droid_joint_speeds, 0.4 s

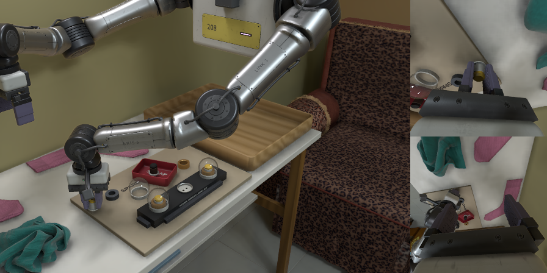R joints 67 25 -53 71 60 -106 34, 646 -213 282, 0 0 -100, 0 -100 0, 94. L joints 52 -7 -67 47 45 -82 94, 564 -64 44, 0 0 -100, 71 -71 0, 21. Torso joints 442. Base. Camera 990 679 683, -67 -57 -48, -65 76 1

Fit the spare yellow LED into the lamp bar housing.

[0.00, 0.00, 0.00, 0.00, 0.00, 0.00, 0.00, 0.00, 0.09, 0.19, -0.01, 0.53, 0.12, -0.32, 0.23, 0.84, 0.000, 0.000, 0.000, 0.000]
